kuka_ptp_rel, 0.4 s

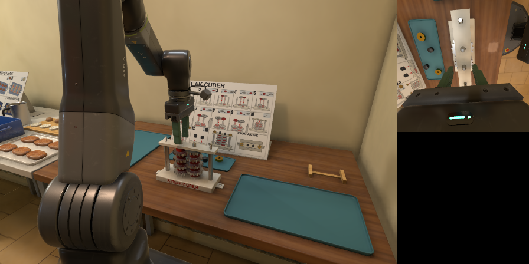R joints -18 23 99 0 58 -73, 461 58 153, 0 0 -100, -100 -2 0, 46. Torso joints 414. Base. Camera -153 -271 443, 85 37 -37, 40 -92 -1

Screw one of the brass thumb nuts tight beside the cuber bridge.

PTP_REL {A1 -2.01, A2 7.17, A3 -10.29, A4 -0.03, A5 3.11, A6 -16.37}
GRIP(42.7)
